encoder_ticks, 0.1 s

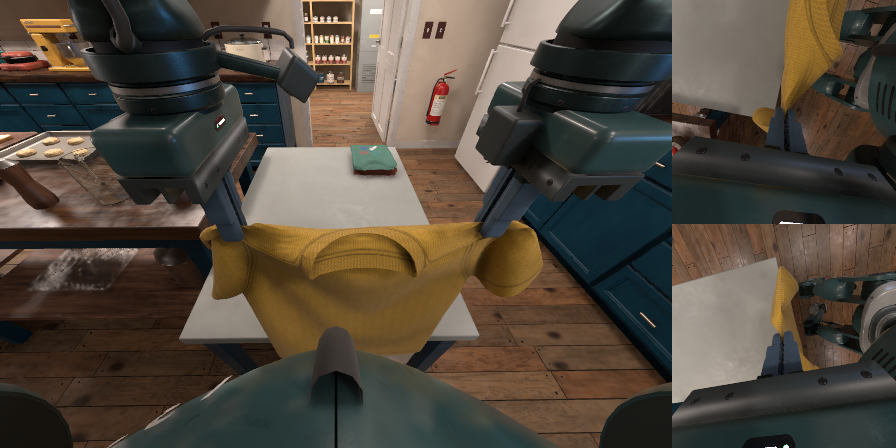R joints 139 49 -100 126 131 -95 -16, 287 -168 1134, 1 -1 -100, -100 -2 -1, 3. L joints 145 37 -106 123 -43 85 -12, 282 110 1134, -1 0 -100, -100 -1 1, 4. Torso joints 369. Base. Head 0 44. Camera 111 0 1301, 72 0 -69, 0 -100 0
3631,2607,908,3479,3539,972,1868,3,3696,2468,844,3444,1556,3016,1911,4,369,0,0,2048,2048,2549

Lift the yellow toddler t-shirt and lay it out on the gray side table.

3597,2599,888,3450,3492,982,1838,0,3664,2457,822,3412,1516,3008,1884,0,371,0,0,2048,2048,2551
